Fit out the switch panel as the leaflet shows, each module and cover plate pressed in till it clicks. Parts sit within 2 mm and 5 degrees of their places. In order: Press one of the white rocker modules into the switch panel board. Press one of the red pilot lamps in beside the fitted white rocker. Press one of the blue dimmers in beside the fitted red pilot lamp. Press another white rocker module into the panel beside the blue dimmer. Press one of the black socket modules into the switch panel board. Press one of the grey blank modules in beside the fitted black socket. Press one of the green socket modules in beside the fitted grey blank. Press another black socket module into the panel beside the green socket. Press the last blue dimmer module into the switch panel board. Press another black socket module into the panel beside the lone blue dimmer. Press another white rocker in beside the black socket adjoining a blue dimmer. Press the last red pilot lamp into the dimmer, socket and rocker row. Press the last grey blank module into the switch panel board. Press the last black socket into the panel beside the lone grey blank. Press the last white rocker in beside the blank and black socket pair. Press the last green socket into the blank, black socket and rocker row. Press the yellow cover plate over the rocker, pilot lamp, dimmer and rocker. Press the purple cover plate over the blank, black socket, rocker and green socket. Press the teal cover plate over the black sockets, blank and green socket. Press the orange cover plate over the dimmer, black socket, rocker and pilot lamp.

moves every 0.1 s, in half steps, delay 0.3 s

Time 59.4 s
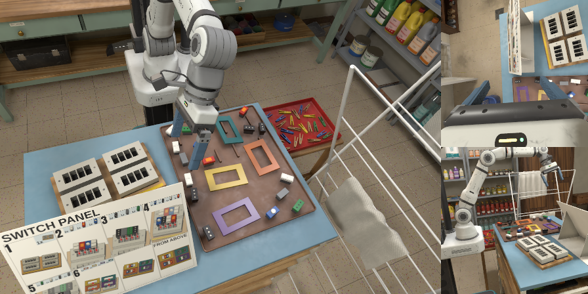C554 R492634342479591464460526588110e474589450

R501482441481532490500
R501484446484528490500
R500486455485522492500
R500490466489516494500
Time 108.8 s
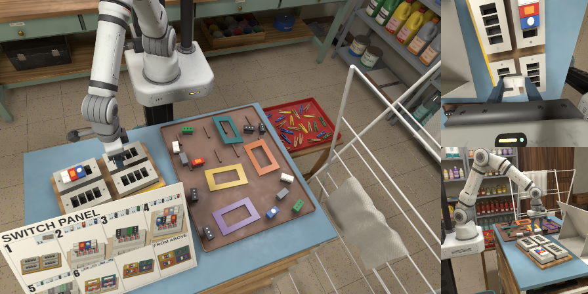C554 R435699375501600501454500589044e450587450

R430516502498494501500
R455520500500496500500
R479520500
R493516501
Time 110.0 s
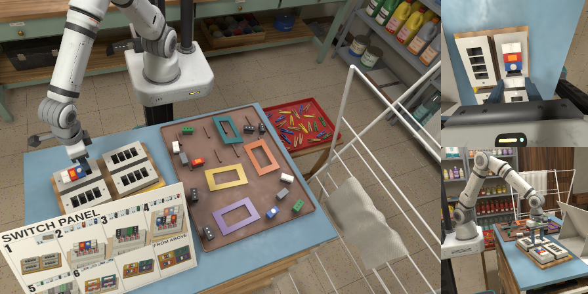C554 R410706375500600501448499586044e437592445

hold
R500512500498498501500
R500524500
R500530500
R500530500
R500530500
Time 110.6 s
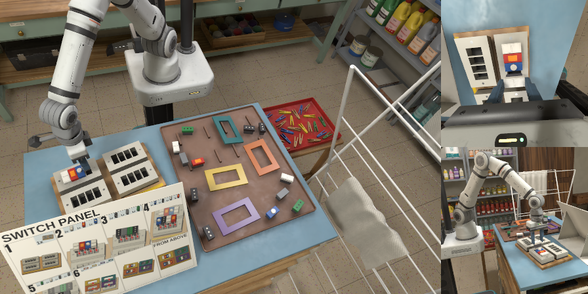C554 R410707375500600501448499585044e437593445

R500534500
R500540500
R500542500
R500534500
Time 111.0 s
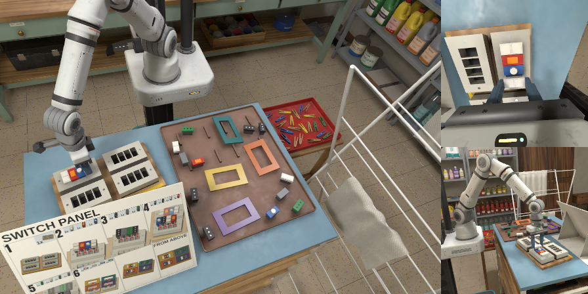C554 R410714375500600501448499585044e436595442

hold
hold
R500512500
R500500500
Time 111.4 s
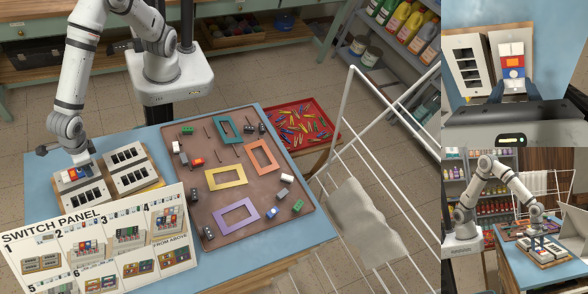C554 R410717375499600500448500585044e435597439

R500498500
hold
hold
R500498500500500500511
hold
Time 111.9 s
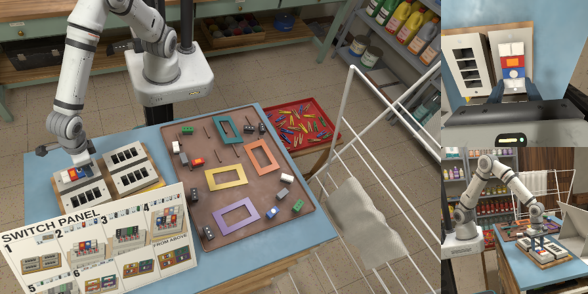C554 R410717375500600500447499585044e435597440

hold
hold
R503488503
R508466503
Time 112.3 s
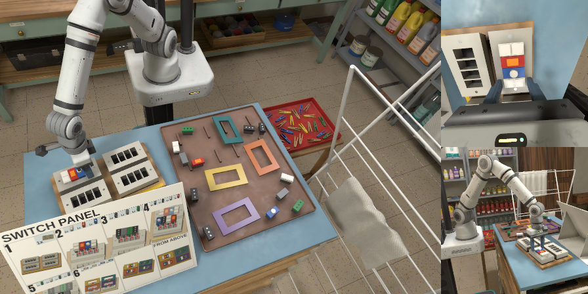C554 R410717375500600500447500585053e435596440

R526450512500502500500
R552444521500506500500
R577454531500508500503
R595468540500508500500
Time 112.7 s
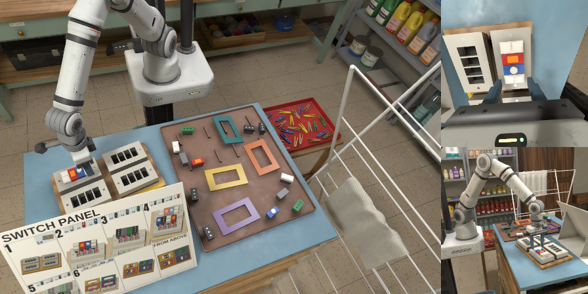C554 R412713376500600500448500585055e436595442

R602484541502508499500
R603494543502510499500
R603500543500510500500
R606502543500508500500
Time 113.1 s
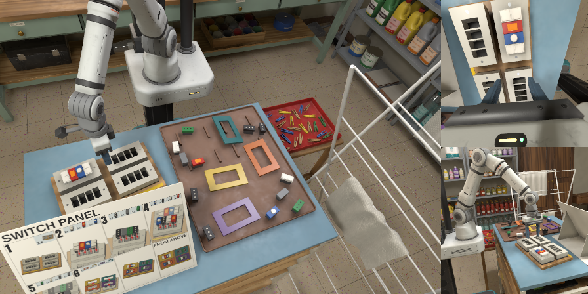C554 R429704382499600500452500588058e445587451

R606502543502508499500
R605504542500510497500
R603504543500510497500
R606502543499508498500
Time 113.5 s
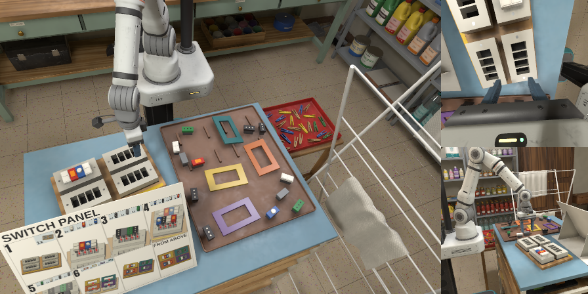C554 R451704391499600500458499591058e454583459

R606502543502508499500
R605502542502510499500
R603502540500510497500
R605502542500510497500
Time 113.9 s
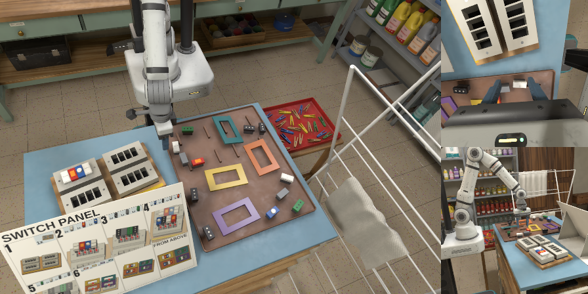C554 R473705401499600500464500593058e462580465

R606502543502508499500
R608502542500508500500
R606504540499510498500
R606504540500510497500
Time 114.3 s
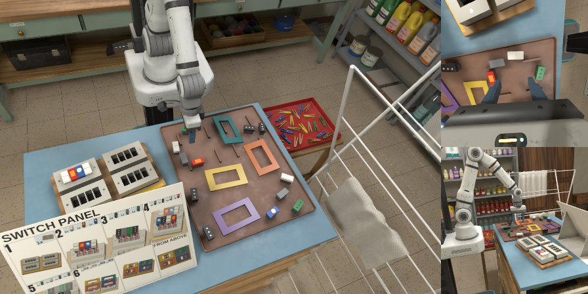C554 R495705410499600500471500596058e469580469

R606502540502508499500
R606502540502508499500
R608502542500510497500
R608502542500510497500
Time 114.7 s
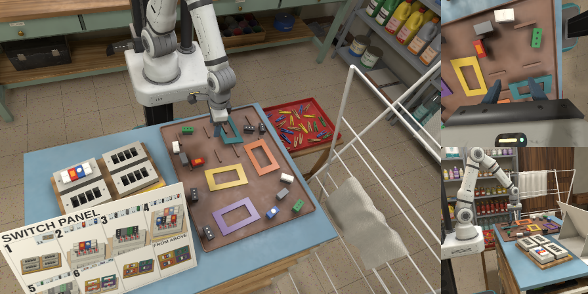C554 R517706418499600500478500597058e477581471

R608504542502508499500
R606506540502508499500
R602514539500510497500
R594526535500508497500
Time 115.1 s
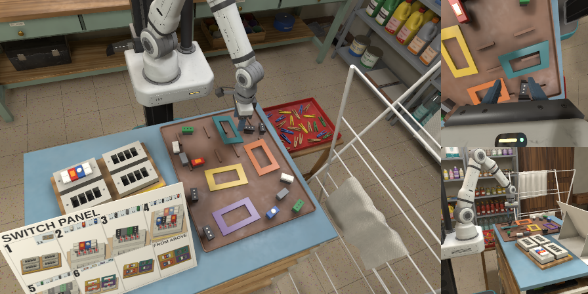C554 R537706426499600500484500599058e487583472

R573534527500506500500
R546540516500504500500
R519534507
R505524503
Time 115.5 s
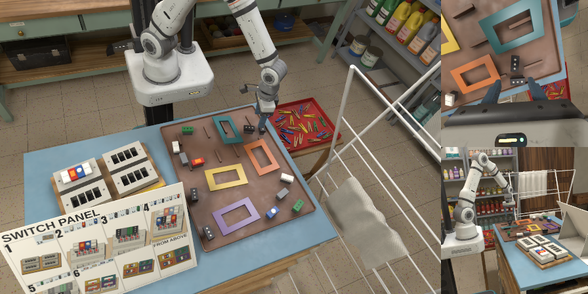C554 R560710436500600500490500600058e500588472

R503514500
R500510500
R499508498
hold
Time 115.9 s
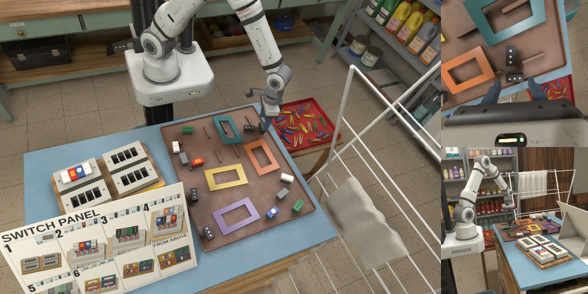C554 R564716437500600500491500600058e507592471

R500502500
hold
hold
R500500500
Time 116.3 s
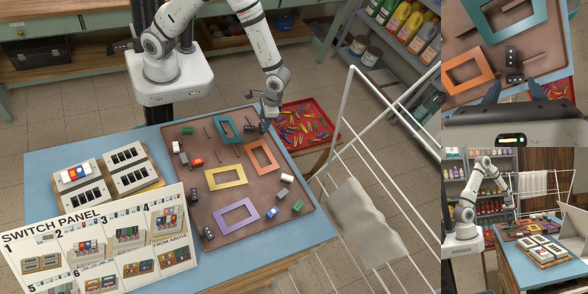C554 R564718437500600500491500600058e507593470

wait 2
R501514502
R501526502502500499500
R501526502
R500518500
R498510501
hold
